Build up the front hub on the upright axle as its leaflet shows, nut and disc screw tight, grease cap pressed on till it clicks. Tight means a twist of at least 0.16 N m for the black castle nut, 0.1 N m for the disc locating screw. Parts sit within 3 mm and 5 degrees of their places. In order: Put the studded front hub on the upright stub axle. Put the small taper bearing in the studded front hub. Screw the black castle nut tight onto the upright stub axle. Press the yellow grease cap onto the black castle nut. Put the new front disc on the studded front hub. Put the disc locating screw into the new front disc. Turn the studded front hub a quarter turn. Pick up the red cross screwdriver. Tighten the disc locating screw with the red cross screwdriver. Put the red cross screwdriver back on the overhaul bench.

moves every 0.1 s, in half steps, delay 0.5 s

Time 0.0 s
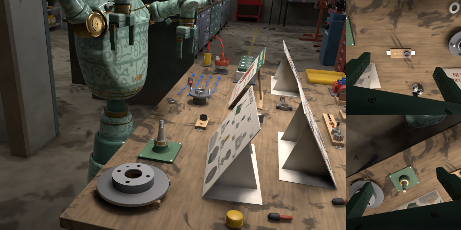C523 R452574588501600500546500589110e383500587 L515591635500600500546500589110e532537705

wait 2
L504502499498502500500
L511506495494504501500
L519508490490504501500e508508513
R500498502 L526512487484508498500e510504519
L534514484480512497500e514512528
L543516483476514497500e518520533
L551520478473516492500e519524539
L559520478467520488500e521530543
L569518479464524483500e522532549
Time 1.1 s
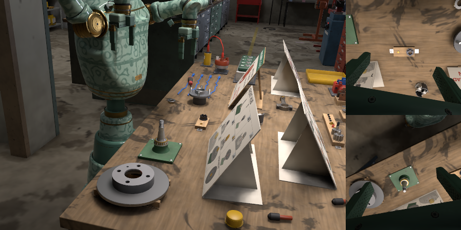C523 R452574588501600500546500589110e383500587 L518592633500600494549505587110e533538707

L577516482463528477500e519536555
L583516485461532471500e517536557
L586512491461536461500e516542567
L587506499460538452500e513544572
L586502509461540444500e508544578
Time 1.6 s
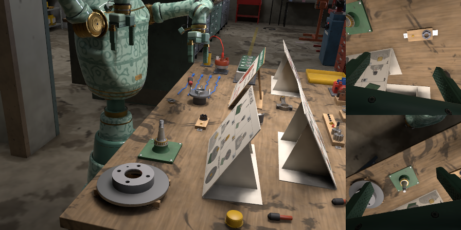C523 R452574588501600500546500589110e383499587 L532598627504595469563522574110e538544715

L580498523466542435500e502540577
L570494535471544426500e496540580
L560494548476544418500e491540584
L552494561481542413500e485540587
L541496572488540410500e479538586
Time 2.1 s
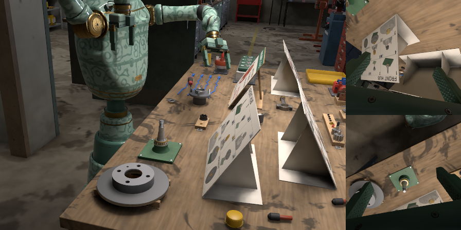C523 R452574588501600500546500589110e382500587 L555601625517574435590516541110e542554731

L530494583492536406500
L517500589499534403500
L506504594505532402500
L497508596509530402500
L487512597510528405500e456510573
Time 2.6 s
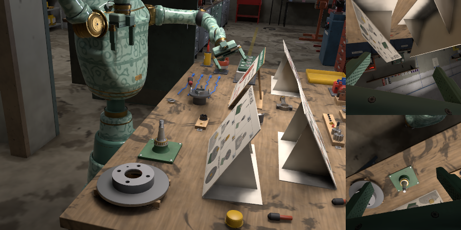C523 R452574588501600500546500589110e383500587 L572599637527540412587451505110e540564752

L479516598512528407500e455502567
L469520597516530409500
L462524592517530416500
L456526589517530419500
L452528587518530426500
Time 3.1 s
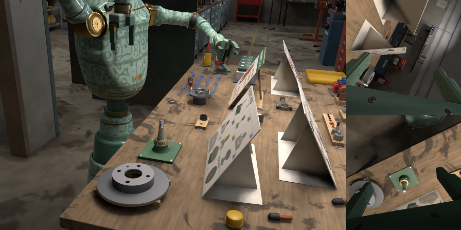C523 R452574588501600500546500589110e383500587 L575601662525518405513402485110e531571775

L449526582517532432500
L450526576516532440500
L452526570515530446500
L453524564514528451500
L456522559511528459500
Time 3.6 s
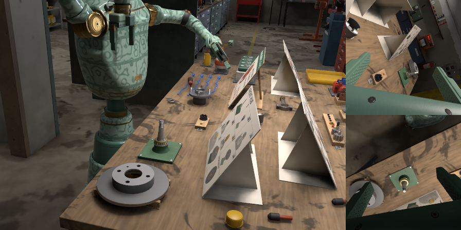C523 R452574588501600500546500589110e383500587 L565607687512518402433429479110e518570792

L459520553510526467500
L466516544510522473500
L473512535507518479500
L480508528504514484500
L486506518503508490500
